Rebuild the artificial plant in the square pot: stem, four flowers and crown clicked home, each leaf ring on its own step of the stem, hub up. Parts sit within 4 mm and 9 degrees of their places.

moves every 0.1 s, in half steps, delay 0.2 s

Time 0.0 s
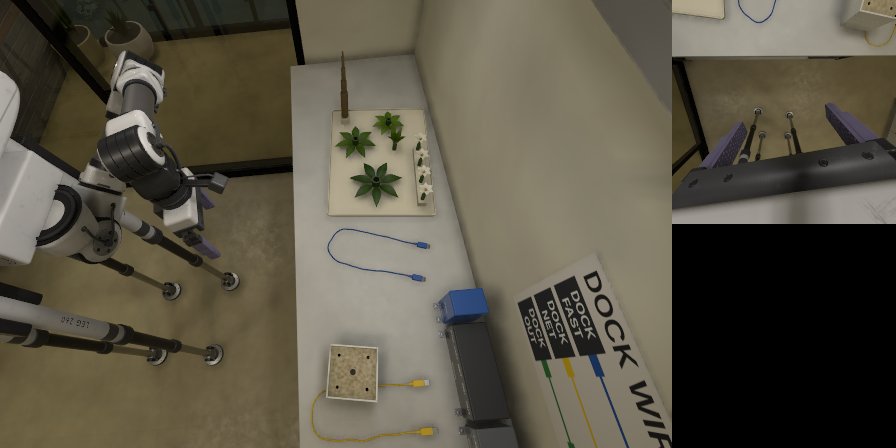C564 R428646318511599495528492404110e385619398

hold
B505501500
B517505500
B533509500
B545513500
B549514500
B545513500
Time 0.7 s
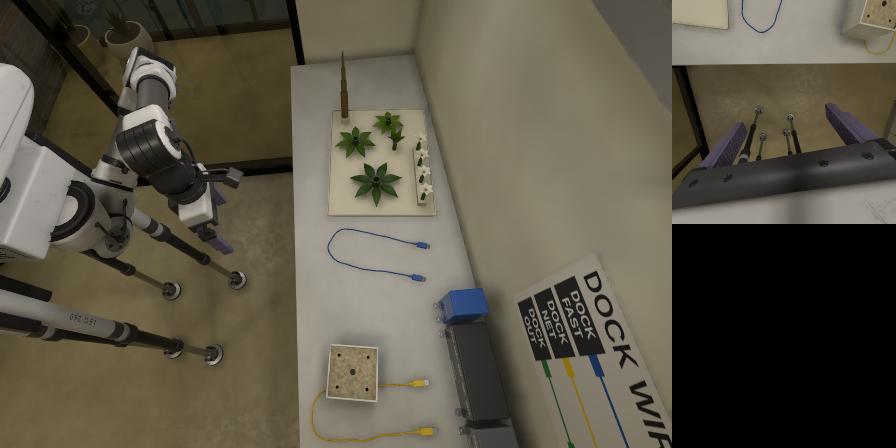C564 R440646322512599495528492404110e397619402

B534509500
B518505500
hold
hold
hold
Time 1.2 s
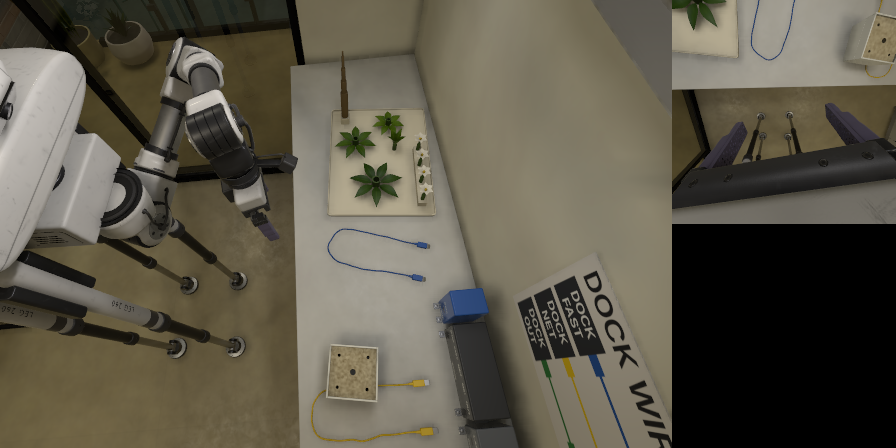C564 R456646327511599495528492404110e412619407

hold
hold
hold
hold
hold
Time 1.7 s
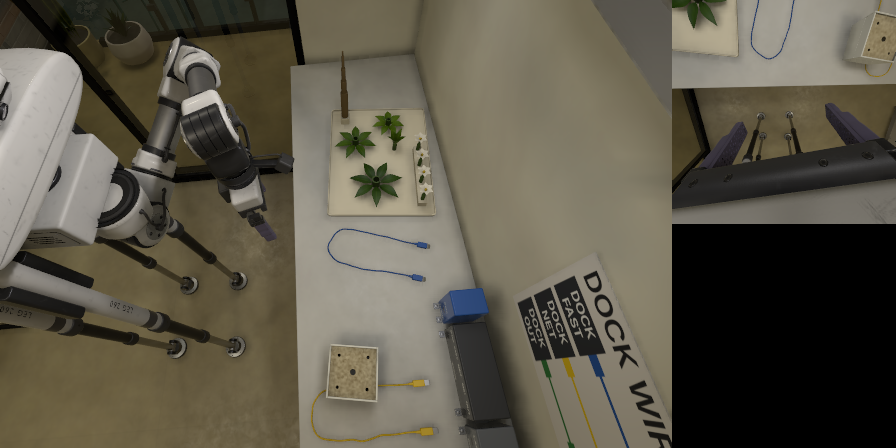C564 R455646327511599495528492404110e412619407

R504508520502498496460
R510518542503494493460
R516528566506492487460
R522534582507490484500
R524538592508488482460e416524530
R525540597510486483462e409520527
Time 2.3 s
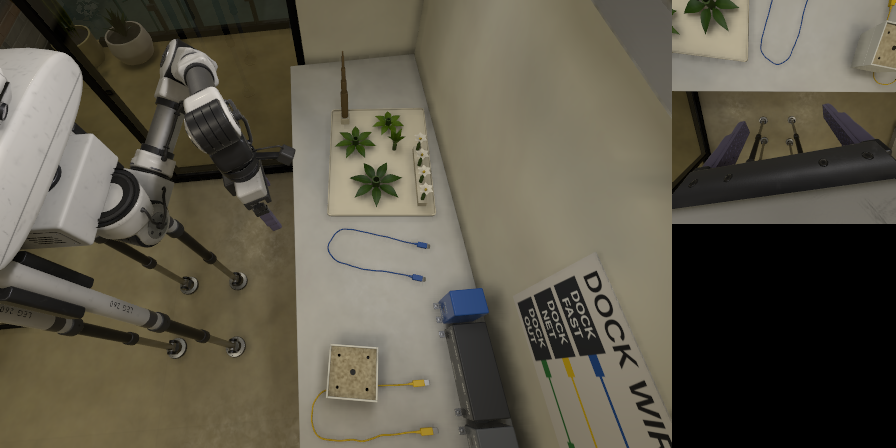C564 R458650337518598499532493406089e403626413

R525540601511486481500
R525542601511488481500
R525542601513486482500
R524540598513486482500
R526538599513486482500
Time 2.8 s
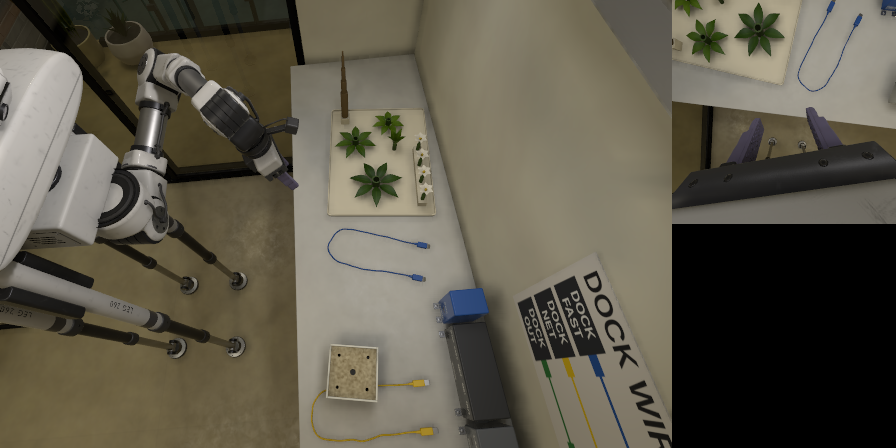C564 R464661364534593510542494409046e381636419

R525540601514486482500
R525540601514486484500
R523540600514486484500
R523540600514486482500
R523540600514486482500
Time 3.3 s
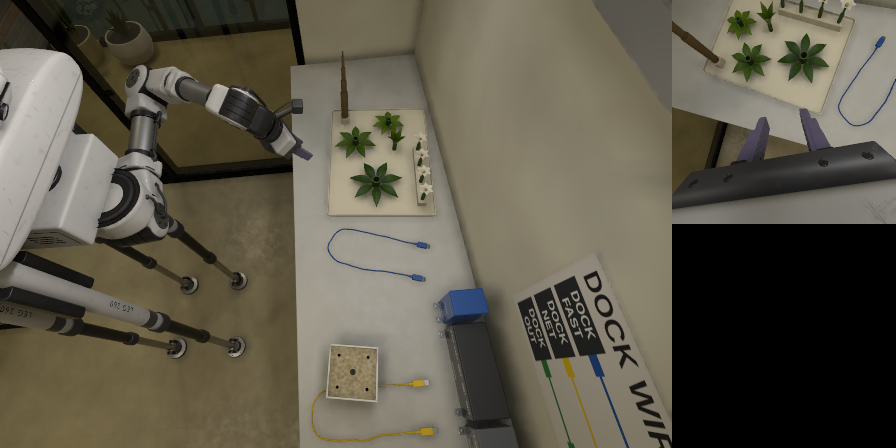C564 R471672391546585526553497415044e368648420

R525538601514486484500
R525538601514486484500
R523540600515486485500
R521540599515486485500
R522538598513488486500
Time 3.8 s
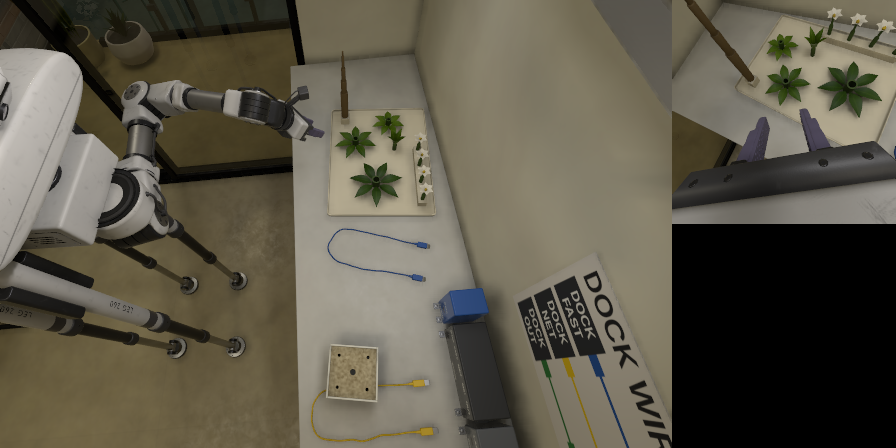C564 R477682418553573542563499422044e361659419

R521538595512490488500
R518534583510492492500
R516528566507494494500
R513518545504496495500
R507512527
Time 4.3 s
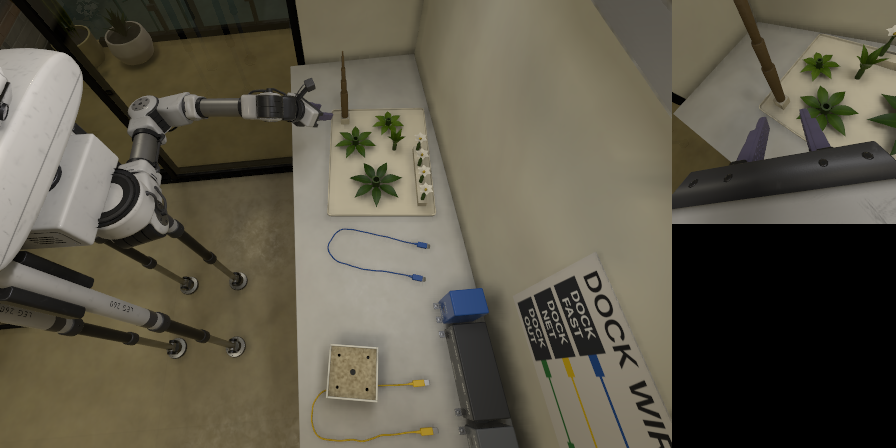C564 R482692442556563555570500429044e360669418

R503506512
R502502505
hold
hold
hold
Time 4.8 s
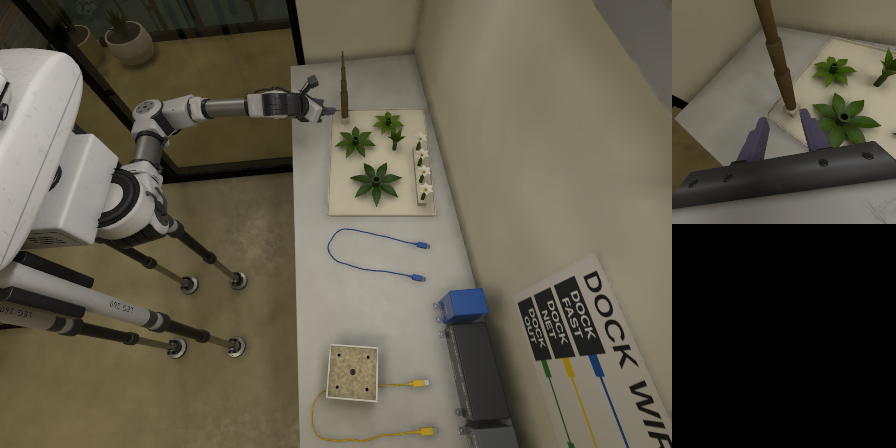C564 R483694448556561556571500430044e361670418

R512512508
R524524515
R531530518
R532528521
R532528521e531506503
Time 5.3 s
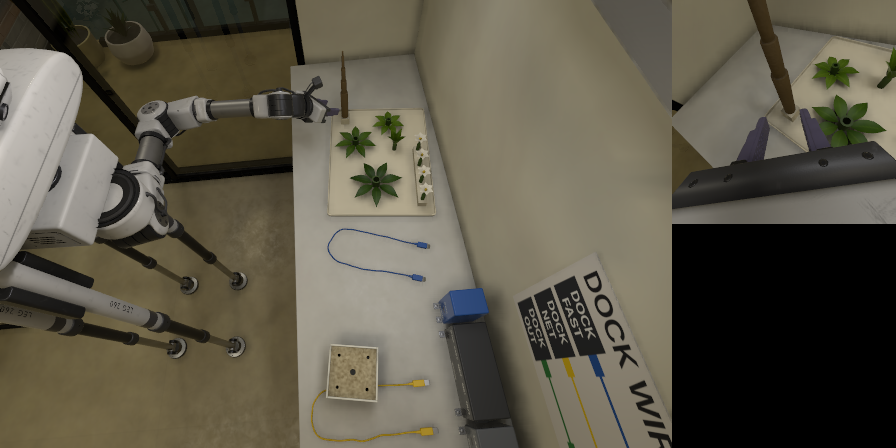C564 R488698451556561556571500430044e365672418

R531528523
R532524525
R531520525
R525514522
R517508516
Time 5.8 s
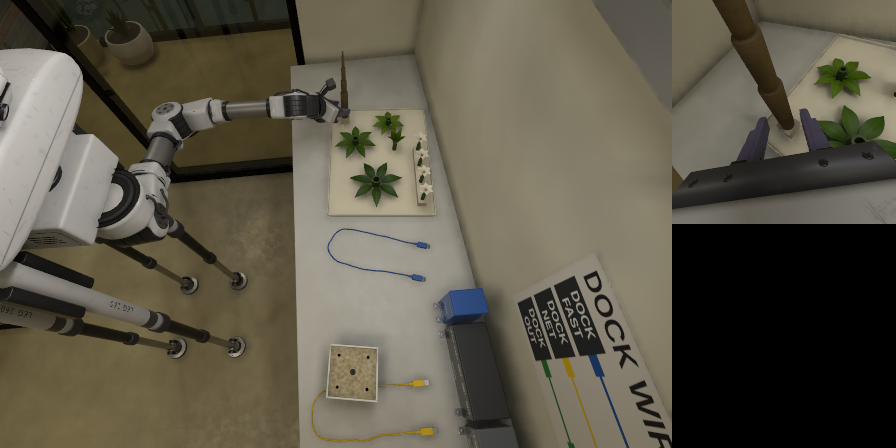C564 R497705457556561556571500430044e373674419

R507502508
R504500502
hold
hold
R498500499500500500460
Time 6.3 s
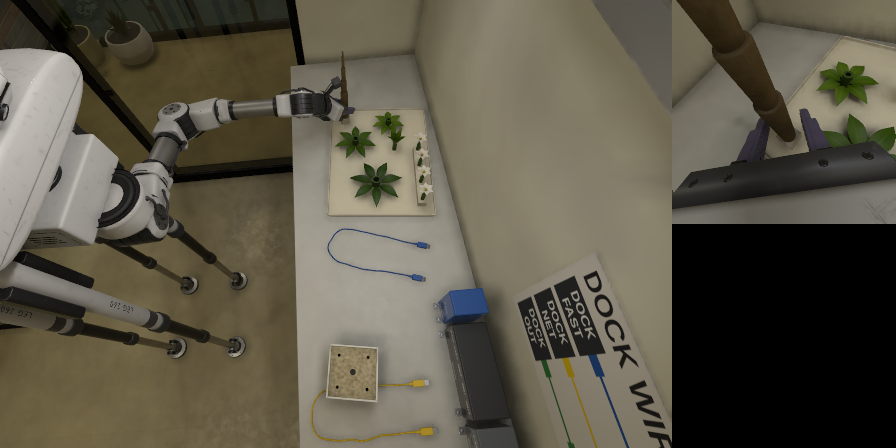C564 R499706459556561556571500429044e376675419

R498500499500500500460
R499500502500500500460
hold
R500500500500500500462
hold
hold
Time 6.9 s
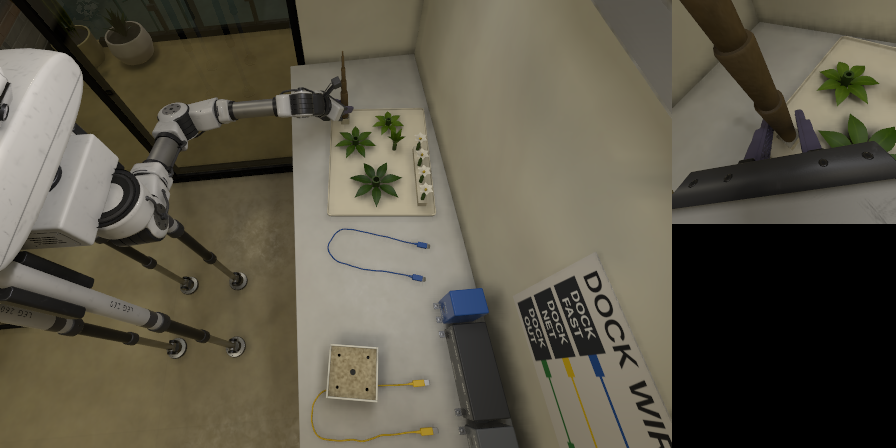C564 R499706460556561556571500429023e376675419

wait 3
R500478500
R501454498
R502440490500506500500
R503440475500512500500
R502444446500518500500e485464504
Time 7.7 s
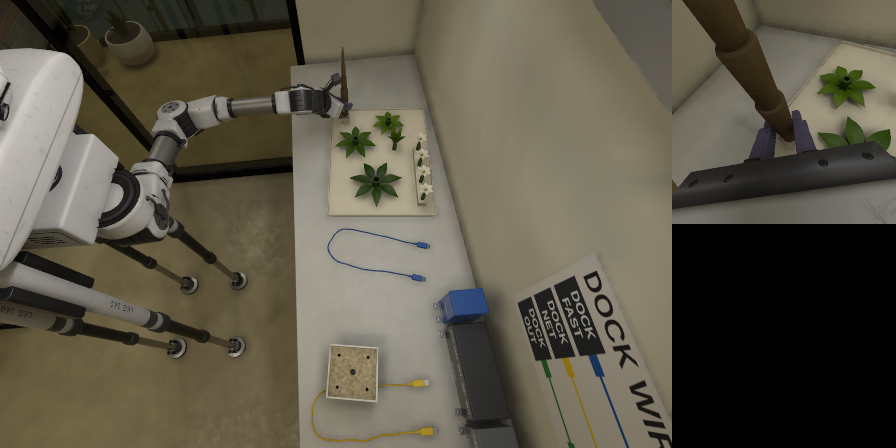C564 R499700459556561556571500429023e376671420

R505452417500522500500e481470503
R506460399500524500500e488478501
R506468393498524499500e491488500
R506474389498524499500e500488500
R505476386500522500500e506488501
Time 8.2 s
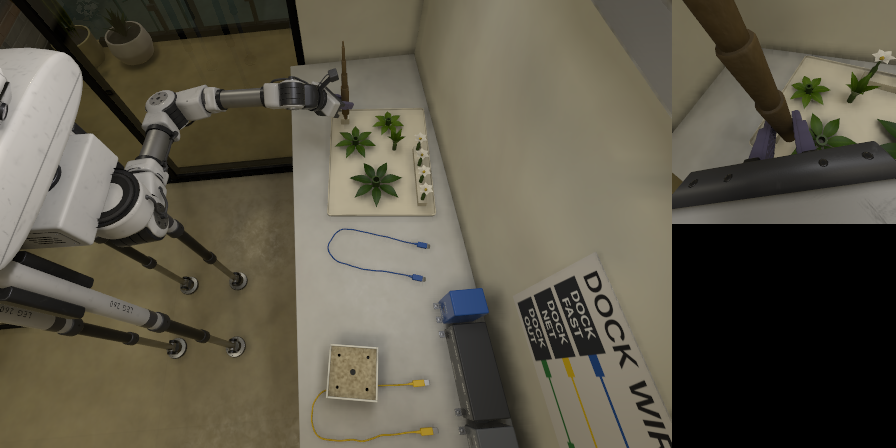C564 R500687440565561545556500417023e372664420

R506480384500522500500e508490501
R506482384500522500500e517488501
R504482383500522500500e516488503
R503484385499522502500
R505484386497522501500
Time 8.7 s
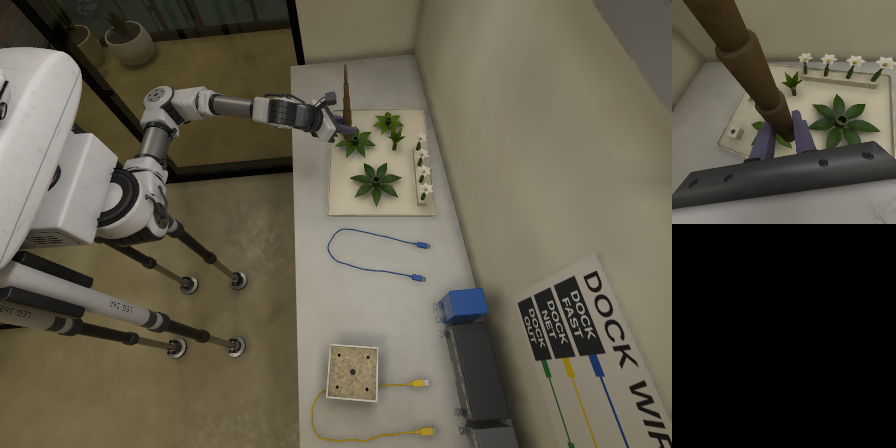C564 R501681409573561531538500408023e375661421

R506484384498522499500
R504486383500524500500
R502488383500524500500e550482496
R501488384500522500500e554484496
R503488385500522500500e562484493
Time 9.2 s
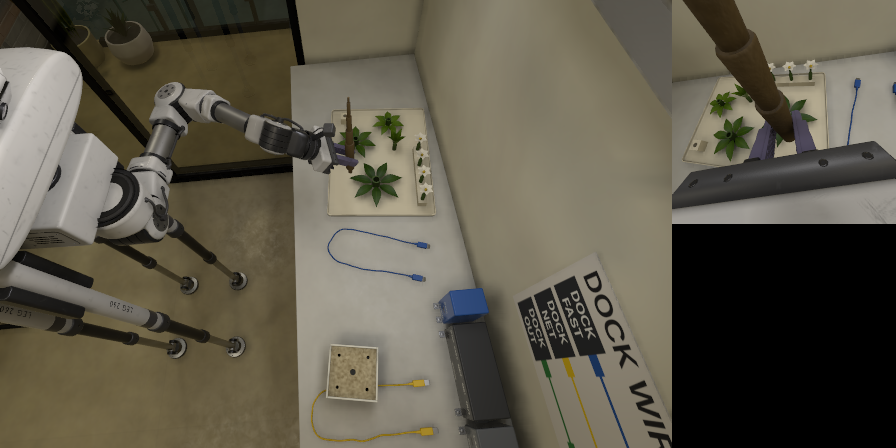C564 R502677377578561514518500402023e386658421

R503490385498522499500e567488488
R502490383498522499500e570484485
R500492384500522500500
R501494384500522500500
R501494384500522500500
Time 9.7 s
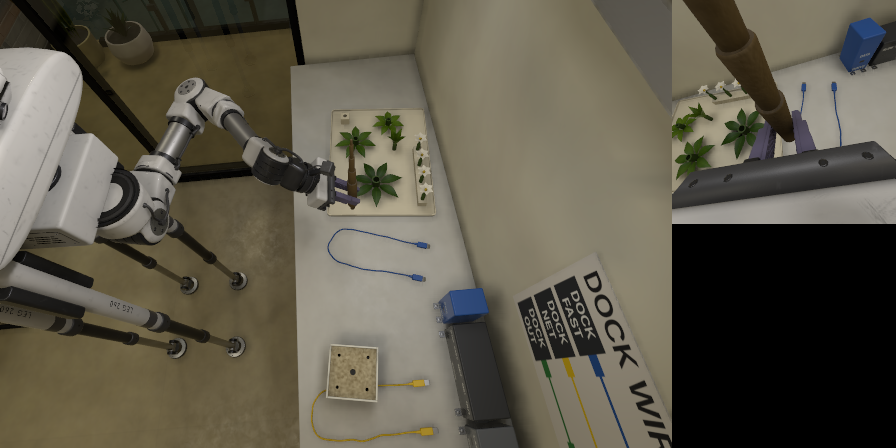C564 R503674346579561498498500400023e405654417

R502494383500522500500
R500496384500522500500e583482456
R500498384500522500500e583486452
R500500384498522499500e579488446
R500500384498522499500
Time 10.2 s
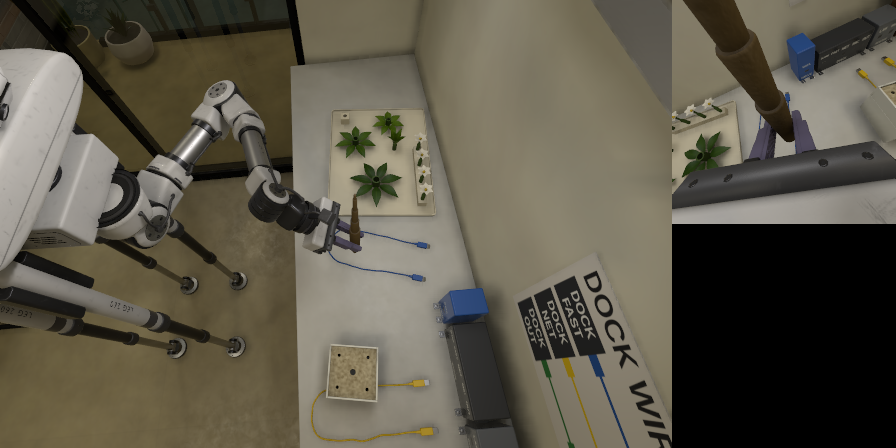C564 R503673314577562482477500403023e428650407

R500504384500522500500
R500502384500520500500
R499506385500520500500
R499508385500520500500
R497510389498520499500e554496423
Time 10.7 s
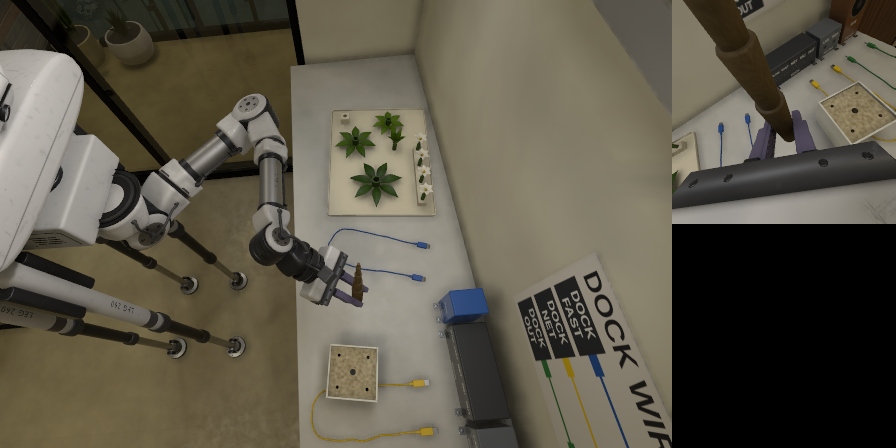C564 R504674283572562468459500409023e448648388

R496512395498520499500e545498428
R497510413499516497500e536506439
R498512436500512500500
R499510462
R500508485500502500500
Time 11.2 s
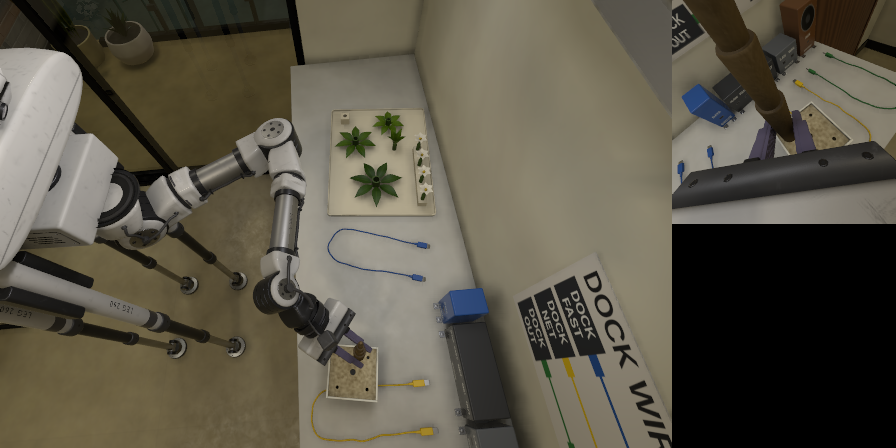C564 R503677256566561456444500417023e460649371

R499506497
hold
hold
hold
R500500500
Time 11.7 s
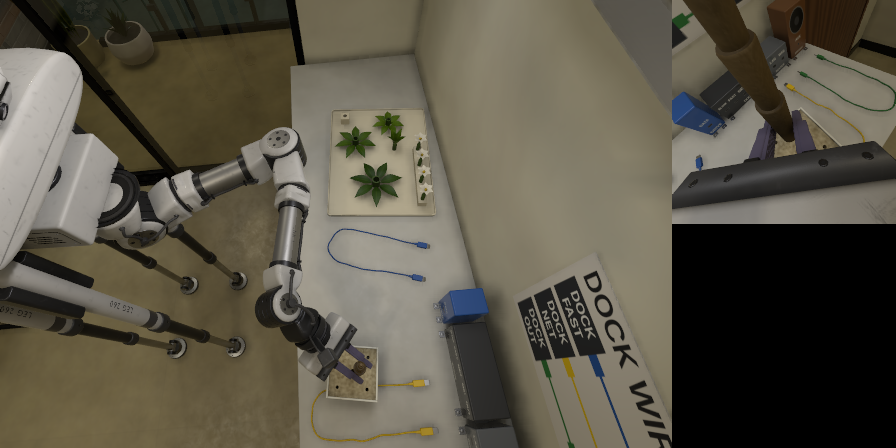C564 R503679252565561455443500418023e461650369

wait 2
R494490499
R488484497
R484494497
R485508495
R490512498
R496510498
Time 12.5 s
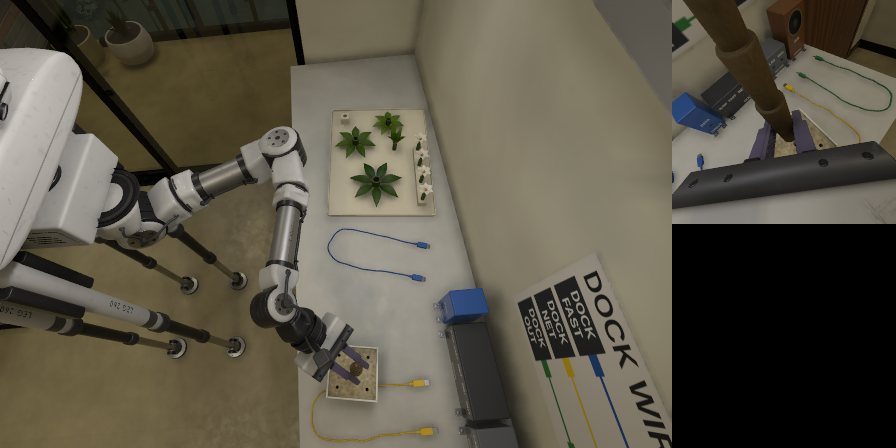C564 R501677252565561455443500418023e461649368

hold
R500504500
hold
hold
hold
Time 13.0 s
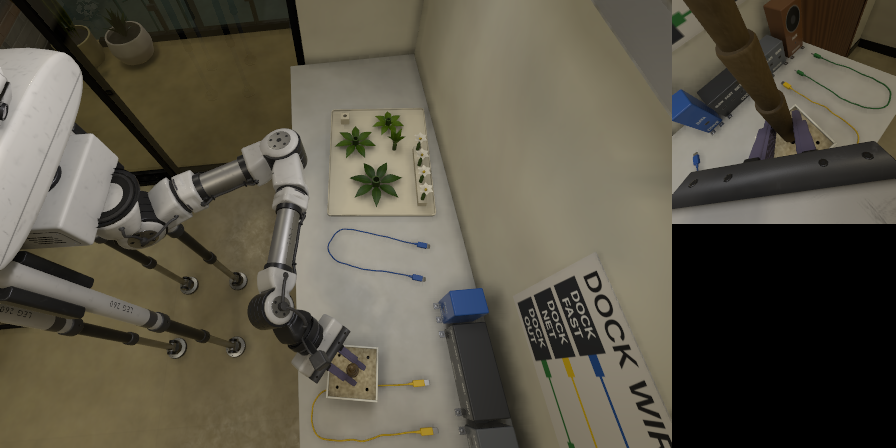C564 R500679251565561455443500418023e462650368

R500502500
R498506499
R498510499
R500510500
R500510500
R499510502
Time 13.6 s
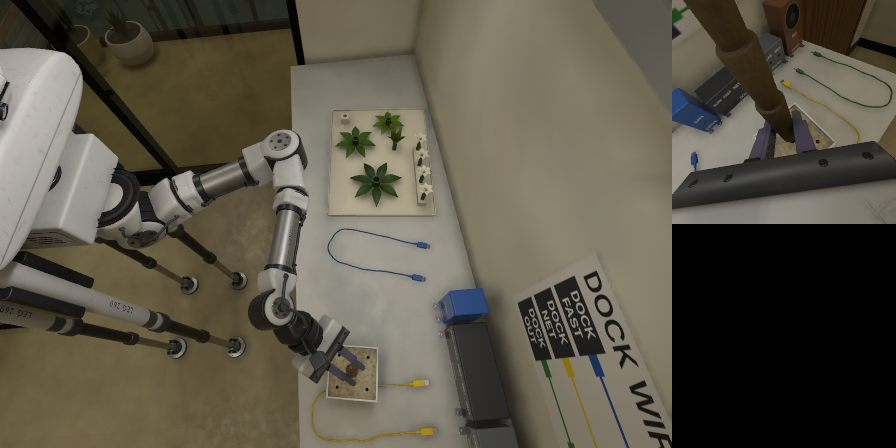C564 R500681251565561455443500418023e462651368

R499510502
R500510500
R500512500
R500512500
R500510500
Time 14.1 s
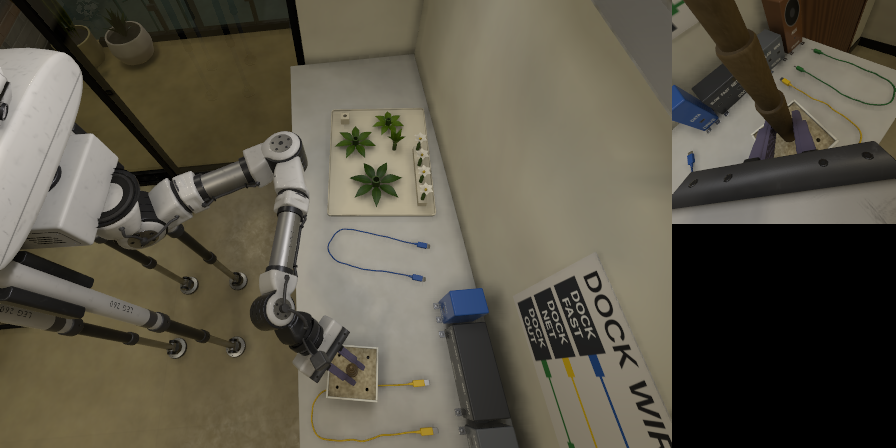C564 R500684252565561455443500418023e462653368

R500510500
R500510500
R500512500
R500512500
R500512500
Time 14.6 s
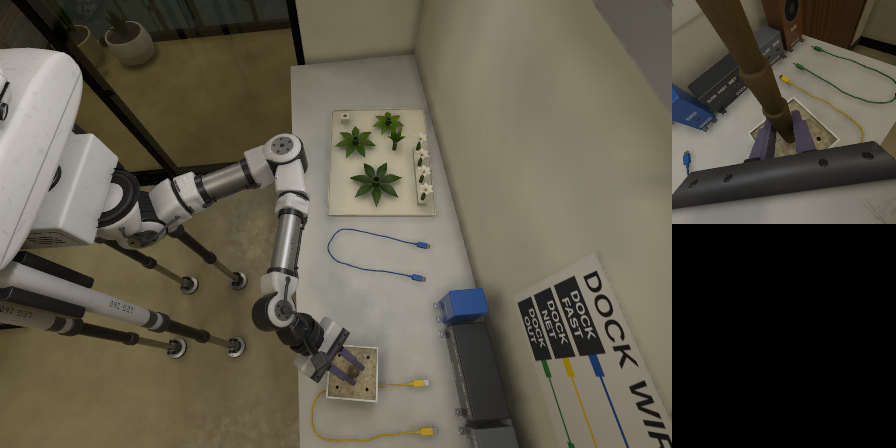C564 R500687251565561455443500418023e462655369

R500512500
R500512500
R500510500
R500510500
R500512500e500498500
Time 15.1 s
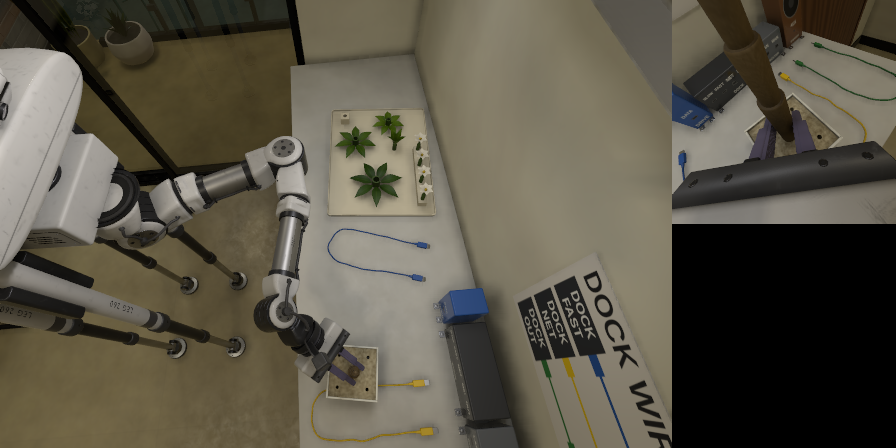C564 R500690251565561455443500418023e462657369

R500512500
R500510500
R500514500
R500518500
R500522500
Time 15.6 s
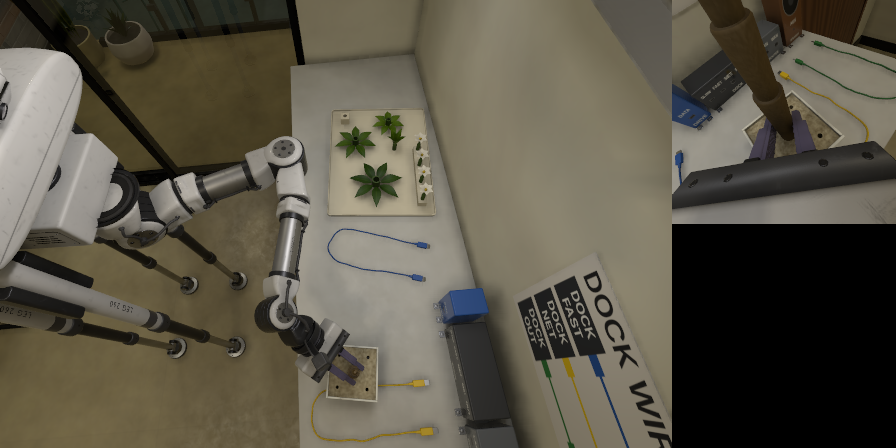C564 R499691251566560455443500418023e462657369

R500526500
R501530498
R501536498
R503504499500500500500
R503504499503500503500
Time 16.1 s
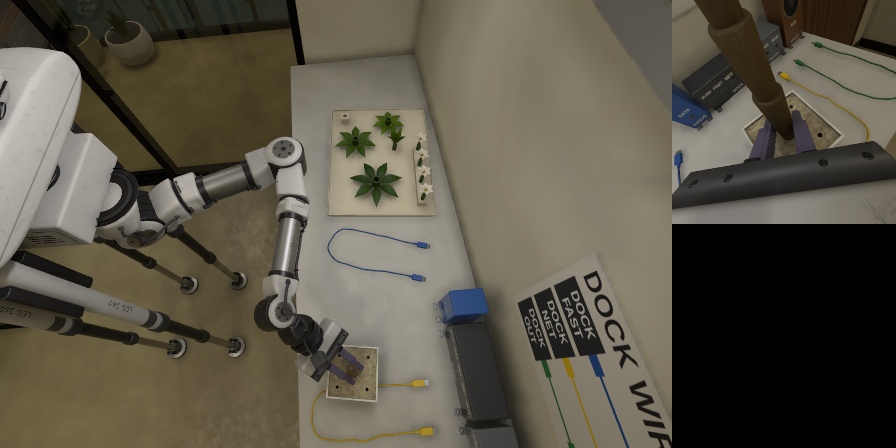C564 R499692252566559454443500418023e461659369

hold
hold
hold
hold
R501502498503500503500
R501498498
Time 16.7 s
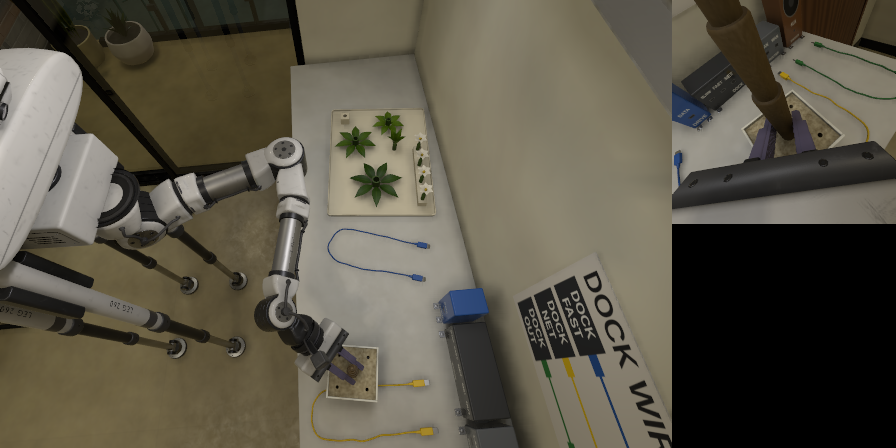C564 R499692252566559454443500418023e461658369

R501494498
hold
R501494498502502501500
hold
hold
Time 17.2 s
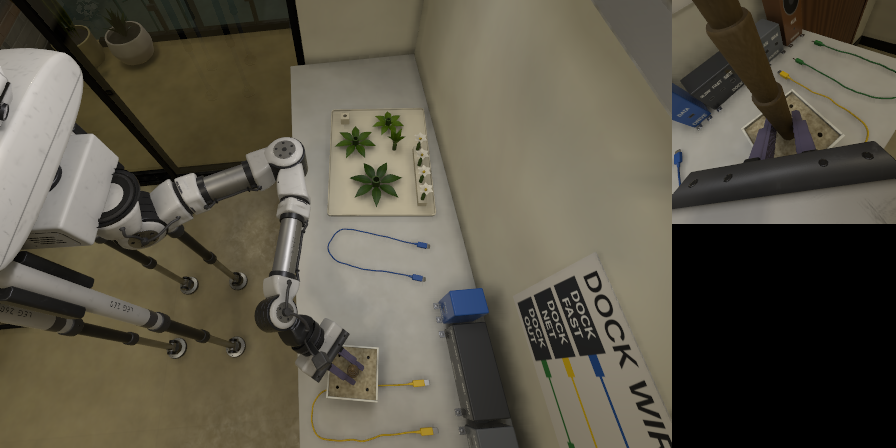C564 R499692252565561455443500418023e462658369

R500498500502500501513
R498500499
hold
hold
R500500500
R501500503500500500500
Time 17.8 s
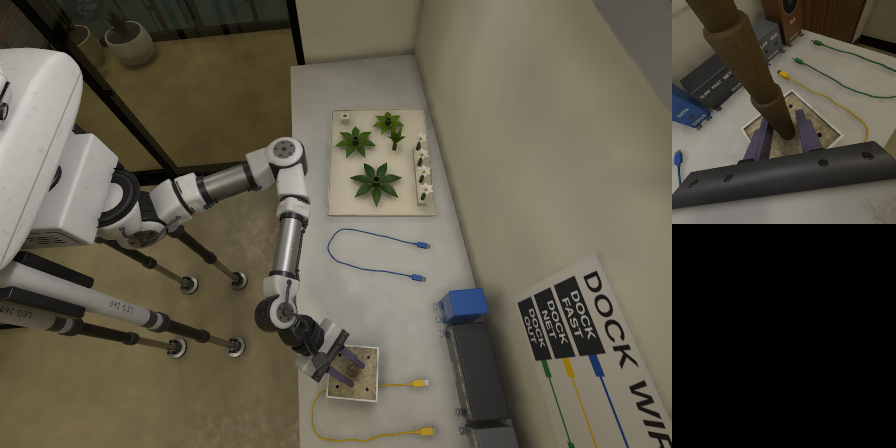C564 R499692251565561455443500418036e462658369

hold
R500500500
hold
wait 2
R484486511
R472472523
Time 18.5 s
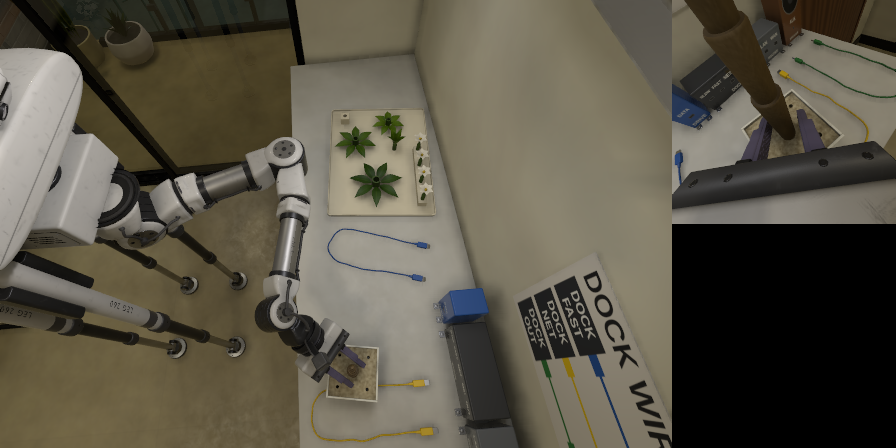C564 R499692252565561455443500418036e462658369

R469464541500494500500
R473468556500488500500e479474537
R491482579500482500500
R512496600501476503500
R531506608501474503500
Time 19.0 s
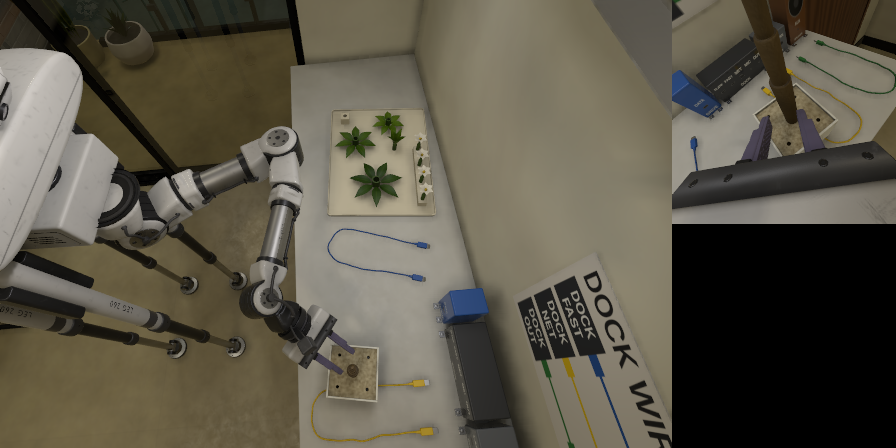C564 R493685262568561459448500415036e456653379

R540516606500476500500
R547520605500476500500e447512564
R550522604502476501500e451504555
R551522602502476501500e455506548
R553524603500476500500
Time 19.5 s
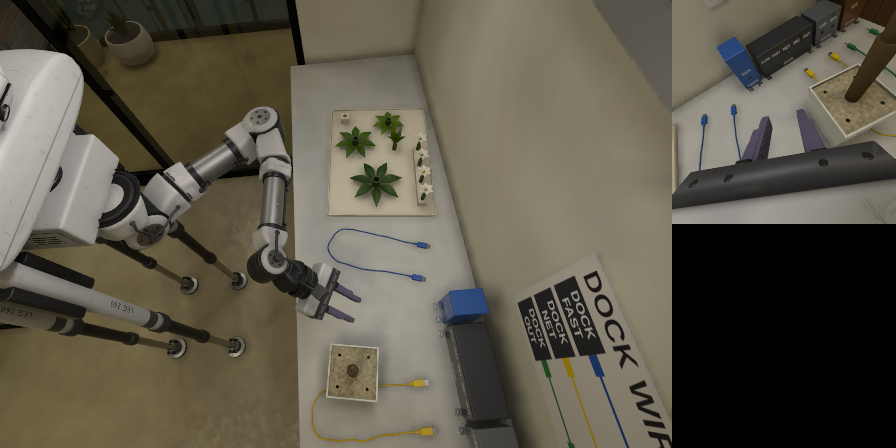C564 R502688291575562475468500405036e442656396

R553524601500476500500
R554524599502476501500
R554524599502478501500e468504523
R554524599499478502500
R554522599500478500500
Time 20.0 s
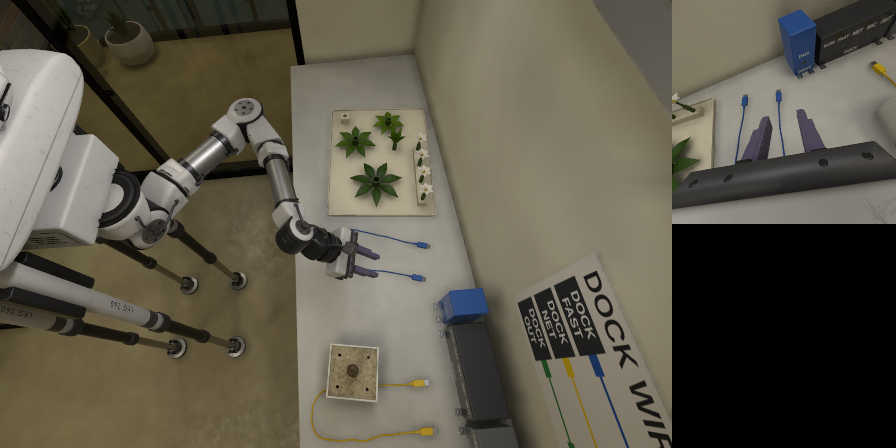C564 R517694318578562492490500401036e431659405

R554522599500478500500
R554522599500478500500e485506509
R552524600500478500500
R550522599500480500500
R549522596500482500500
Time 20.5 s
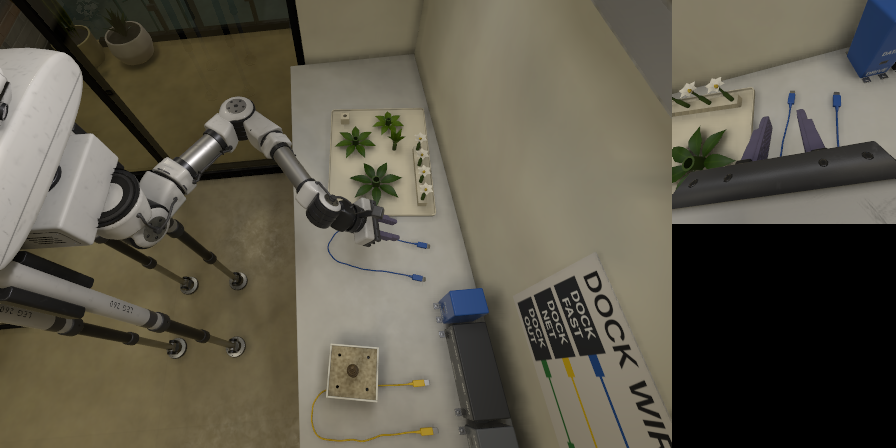C564 R532700345577563508510500401036e426662408

R545518586500486500500
R536514571502490501500
R524510550500494500500e500498500
R513506530500496500500
R506502516
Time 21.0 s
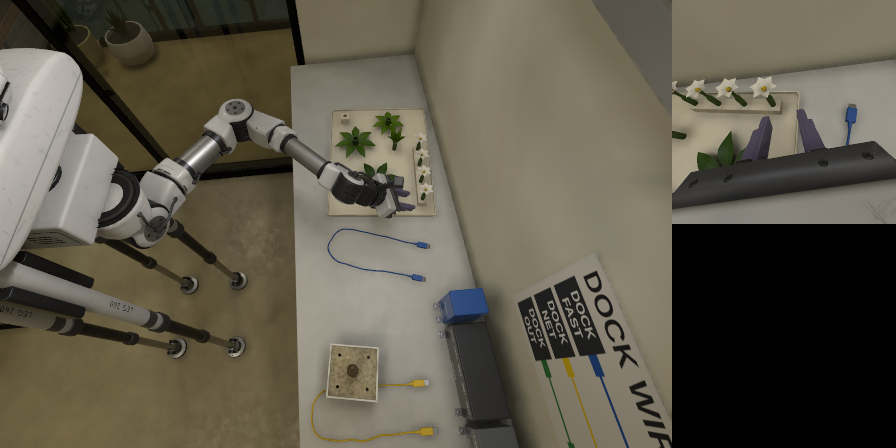C564 R543705368575563518523500403036e424664409

R504500506
R501500503
hold
hold
hold
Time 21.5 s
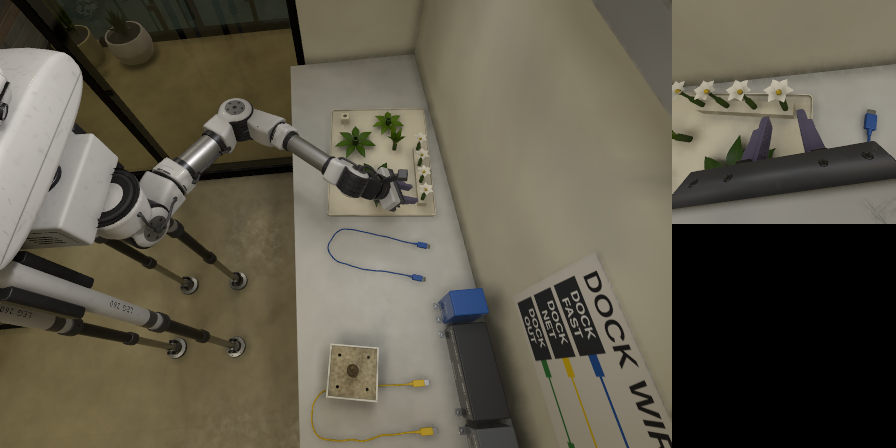C564 R544706371575563519525500403036e424664409

R516512503500500500487
R532522506
R539528506
R538526508
R532518508
R522512505
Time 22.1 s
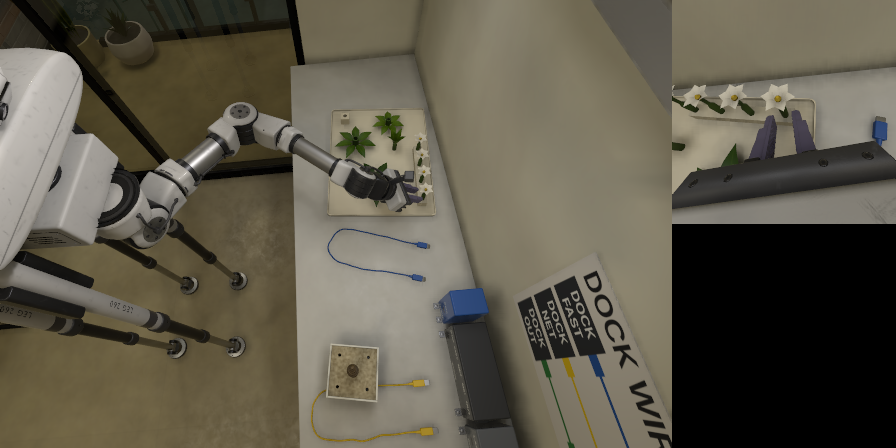C564 R551711372575564519525500403023e429667405

R512506503
hold
R500500500
hold
R500500500501500498477
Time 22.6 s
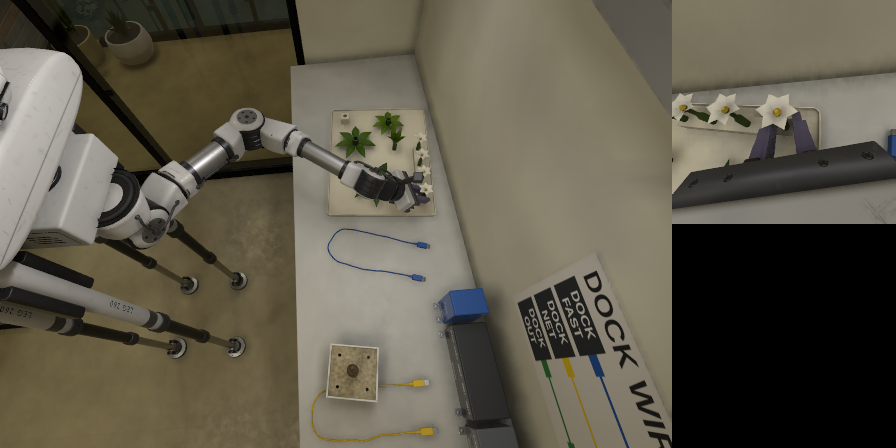C564 R555713373575563519525500403023e431668404

R500500500
R500500500500500500500
hold
R500500500
hold
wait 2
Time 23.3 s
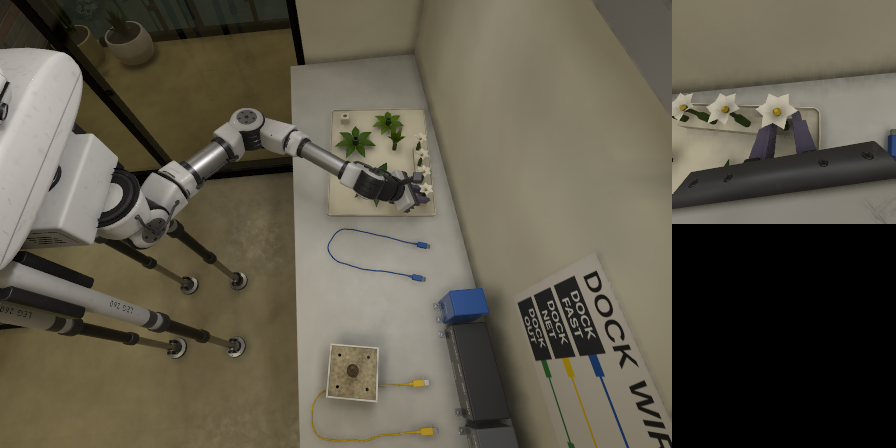C564 R555713373575563519525500403014e431668404

hold
hold
R500480500
R498462499
R491462491e498472505
R481476483
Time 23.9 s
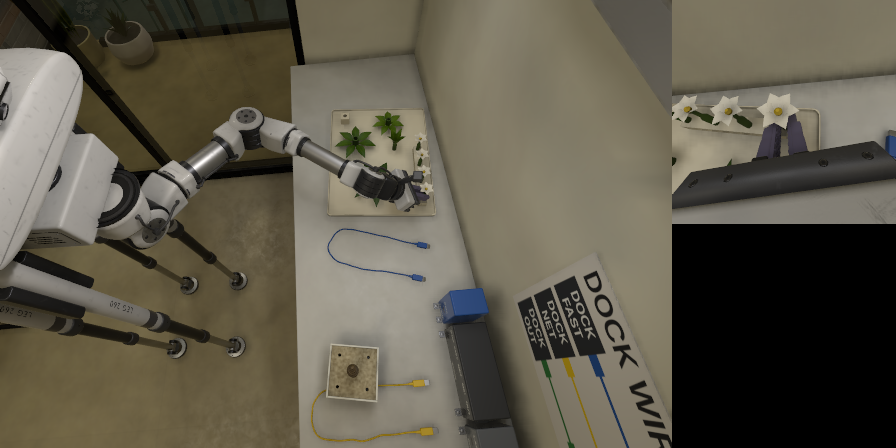C564 R555709373575563519525500403010e431666404

R463484466
R446484449500498500500
R435480434
R431480425
R430480421e506488496
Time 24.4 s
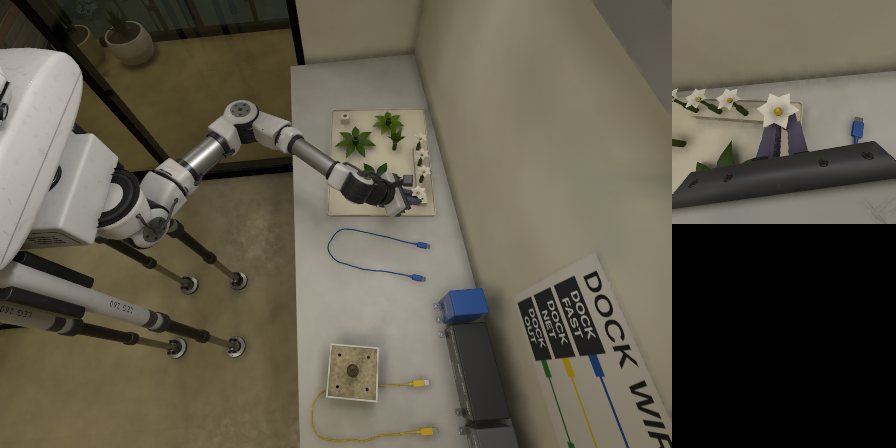C564 R544703362575563520525500403010e428663406

R431480419499498502500e511488494
R432480417e522488486
R433480415500498500500
R435480414
R439478411
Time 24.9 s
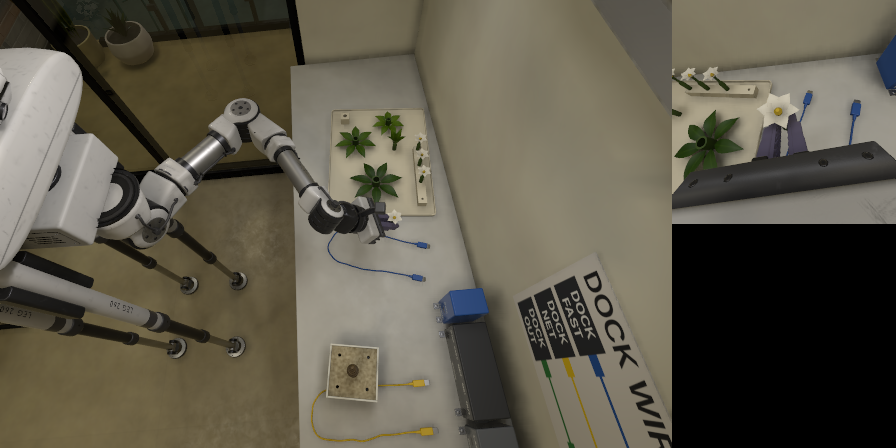C564 R525698340575563520526500404010e432661404

R440478409501498503500
R440480409e559482446
R442480408500498500500
R444478409
R447478408500498500500e557378416
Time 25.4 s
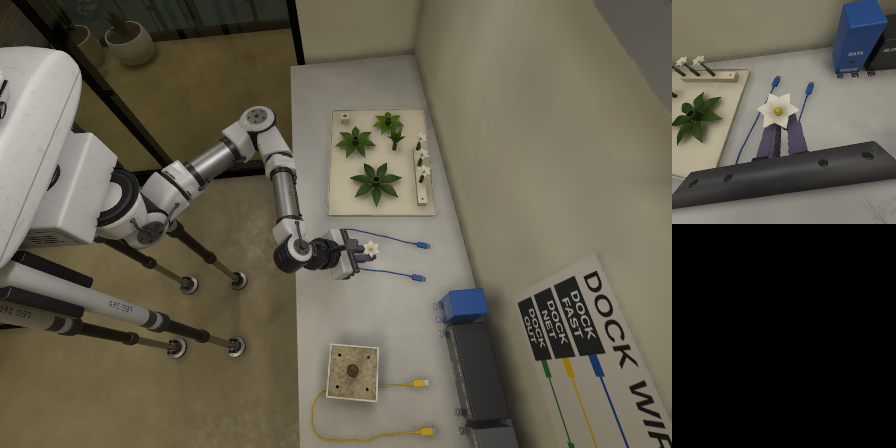C564 R508692316575563521528500404010e446658392

R450478407e549330399
R448472402e542362387
R450474401499498502500e537424387
R457480404e536468391
R461480401500498500500
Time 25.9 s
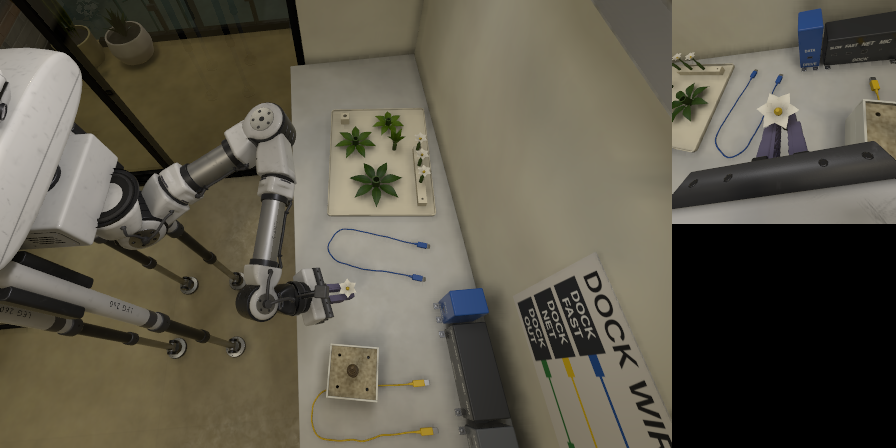C564 R495686290574563522529500404010e459631366

R464478399e522478387
R467480398e508462385
R474480396e502474387
R481482395500498500500
R497486398
